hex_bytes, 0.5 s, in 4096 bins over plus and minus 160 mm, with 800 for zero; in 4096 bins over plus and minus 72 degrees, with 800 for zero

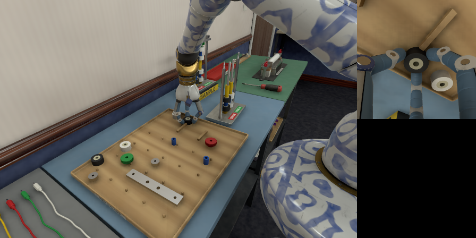R 22 416 680, 0 100 0, -87 0 49, 34, tips 0 -26 146, 21 12 147, -21 12 147. Base. Camera 1220, -2 52 85, 100 4 0

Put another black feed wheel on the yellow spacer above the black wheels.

800800800800800800E2A80085D7DD7817C27C18747B67C0800800800
